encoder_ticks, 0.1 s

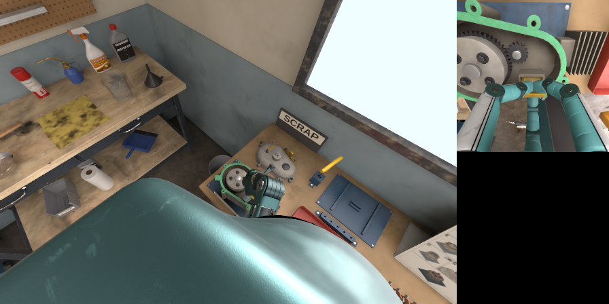R joints -25 -9 122 23 -83 148, 316 158 115, -5 -2 -100, -48 -87 4, 3, tips 0 -7 149, 7 4 149, -13 8 152. Torso joints 805. Base. Camera 77 49 864, 36 37 -86, 72 -69 0
1764,1946,3440,2307,1107,3732,3,0,-7,149,7,4,149,-13,8,152,805,0,0,2048

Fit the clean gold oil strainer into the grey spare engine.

1764,1944,3433,2308,1115,3728,0,0,5,141,-9,-5,137,10,-5,137,805,0,0,2048
